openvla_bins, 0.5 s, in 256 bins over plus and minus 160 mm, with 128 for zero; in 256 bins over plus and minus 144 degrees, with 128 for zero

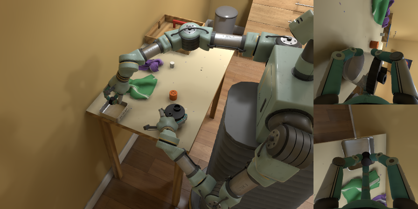R -208 -26 1181, -39 60 70, -44 -79 43, 20, tips 0 -17 146, 16 10 146, -16 9 146. L 48 54 1176, 2 -40 92, -50 -80 -34, 69, tips 0 23 145, 17 -5 143, -77 -40 141. Base. Camera 961, -1 -66 -75

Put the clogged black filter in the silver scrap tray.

127 127 128 128 128 128 9 128 128 128 128 128 128 128 128 128 128 128 128 128 128 128 97 128 128 128 128 128 128 128 128 128 128 128 128
